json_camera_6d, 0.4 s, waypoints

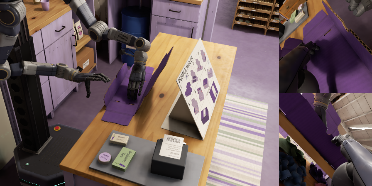R -207 -13 1570, 59 81 2, 69 -50 -52, 96, tips 15 -36 106, 21 130 107, 4 131 108, -12 131 104, -31 125 83. L -26 -12 1568, 1 83 56, 24 -55 80, 96, tips 13 35 106, 22 -130 107, 1 -130 109, -13 -131 104, -30 -124 85. Base. Camera 1810, 4 -81 -59
{"right": {"position": [-0.207, -0.013, 1.570], "rotation": [0.410, -0.319, 0.855, 0.695, -0.498, -0.519], "gripper": 0.096, "thumb": [0.015, -0.036, 0.106], "index": [0.021, 0.130, 0.107], "middle": [0.004, 0.131, 0.108], "ring": [-0.012, 0.131, 0.104], "little": [-0.031, 0.125, 0.083]}, "left": {"position": [-0.026, -0.012, 1.568], "rotation": [-0.970, -0.133, 0.204, 0.244, -0.549, 0.800], "gripper": 0.096, "thumb": [0.013, 0.035, 0.106], "index": [0.022, -0.130, 0.107], "middle": [0.001, -0.130, 0.109], "ring": [-0.013, -0.131, 0.104], "little": [-0.030, -0.124, 0.085]}, "base": [0.000, 0.000, 0.000]}

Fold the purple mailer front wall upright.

{"right": {"position": [-0.245, -0.049, 1.504], "rotation": [0.426, -0.256, 0.868, 0.867, -0.157, -0.472], "gripper": 0.096, "thumb": [0.014, -0.036, 0.106], "index": [0.021, 0.130, 0.107], "middle": [0.004, 0.131, 0.108], "ring": [-0.012, 0.131, 0.104], "little": [-0.030, 0.125, 0.084]}, "left": {"position": [-0.096, -0.029, 1.582], "rotation": [-0.964, -0.245, 0.108, 0.233, -0.568, 0.789], "gripper": 0.096, "thumb": [0.015, 0.035, 0.107], "index": [0.022, -0.130, 0.107], "middle": [0.004, -0.125, 0.111], "ring": [-0.013, -0.131, 0.104], "little": [-0.030, -0.125, 0.083]}, "base": [0.000, 0.000, 0.000]}
